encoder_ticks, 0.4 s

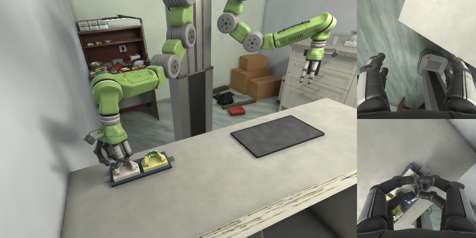R joints 65 1 44 54 147 106 -127, 296 -660 57, 10 -19 -98, -89 -46 0, 7, tips 18 -11 130, 18 12 131, -18 11 131, -18 -11 131. L joints 30 -25 68 68 57 -145 131, 399 380 122, 0 0 -100, 23 -97 0, 126, tips 18 74 147, 18 -74 147, -18 -74 147, -18 74 147. Torso joints 821. Base. Camera 843 -742 504, -73 47 -50, 57 81 -7
2792,2065,2550,2664,3720,3256,607,7,18,-11,130,18,12,131,-18,11,131,-18,-11,131,2387,1761,2823,2826,2701,402,3537,126,18,74,147,18,-74,147,-18,-74,147,-18,74,147,821,0,0,2048

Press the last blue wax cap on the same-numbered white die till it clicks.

2792,2064,2550,2664,3720,3256,607,0,18,-5,130,18,5,131,-18,5,131,-18,-5,131,2387,1761,2823,2826,2701,402,3537,126,18,74,147,18,-74,147,-18,-74,147,-18,74,147,821,0,0,2048
